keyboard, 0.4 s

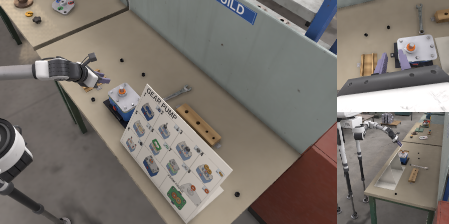R -237 836 740, 49 72 49, 71 -1 -70, 31. Base. Camera 998, 3 82 57, 100 -3 0

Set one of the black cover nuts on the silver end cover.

> a60 f47 s2 k10 q8 j9
